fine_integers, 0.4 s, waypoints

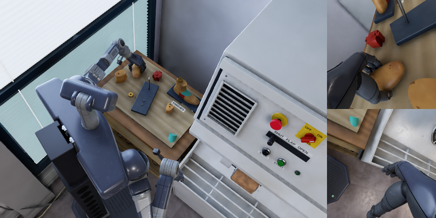R 223 -270 238, -42 0 -91, 91 0 -42, 96, tips 15 -12 123, 21 106 124, 4 106 125, -13 107 122, -28 104 102. L 549 480 30, 0 0 -100, -72 69 0, 53, tips 16 -12 125, 21 -81 126, 4 -80 125, -13 -77 121, -28 -76 109. Base. Camera -112 -570 1666, 33 38 -86, 81 -59 6
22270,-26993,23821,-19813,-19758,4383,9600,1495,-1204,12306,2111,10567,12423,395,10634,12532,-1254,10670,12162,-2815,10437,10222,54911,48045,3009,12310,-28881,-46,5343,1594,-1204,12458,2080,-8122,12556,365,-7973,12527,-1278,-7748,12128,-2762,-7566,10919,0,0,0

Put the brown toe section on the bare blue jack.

22255,-26973,23833,-19813,-19759,4382,9600,1492,-1200,12307,2113,10562,12425,393,10631,12533,-1256,10666,12164,-2816,10434,10224,51191,39507,15238,10973,-29479,-23,3843,1591,-4385,11760,2019,-6122,12251,378,-6897,12317,-1246,-7426,12071,-2756,-7549,10920,-4,1,-1
